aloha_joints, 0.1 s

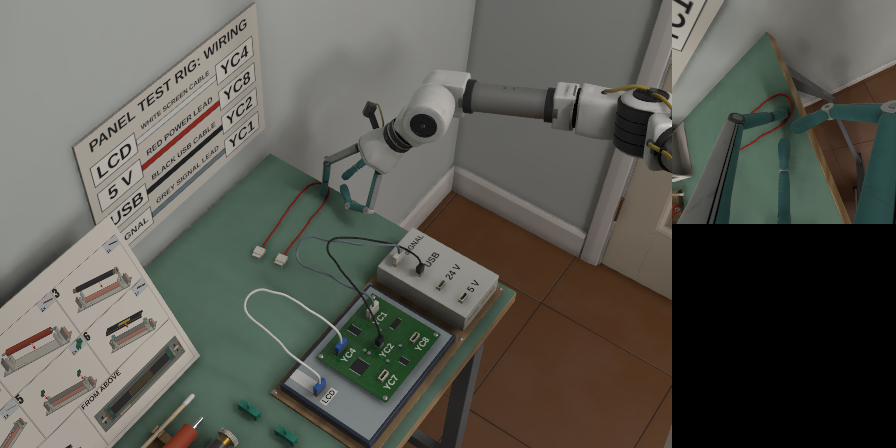R joints 55 52 -60 67 -102 45 -14, 756 -332 9, 58 21 -79, -74 -28 -61, 8, tips 0 0 200, 14 8 146, -13 8 146. Torso joints 390. Base. Camera 172 761 1437, 29 -56 -78, -89 -46 0
[0.967, 0.903, -1.041, 1.163, -1.780, 0.790, -0.248, 0.05, 0.000, 0.000, 0.200, 0.014, 0.008, 0.146, -0.013, 0.008, 0.146, 0.390, 0.000, 0.000, 0.000]

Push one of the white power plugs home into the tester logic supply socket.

[0.959, 0.944, -1.033, 1.179, -1.641, 0.918, -0.501, 0.06, 0.000, 0.002, 0.199, 0.014, 0.008, 0.145, -0.014, 0.008, 0.145, 0.390, 0.000, 0.000, 0.000]
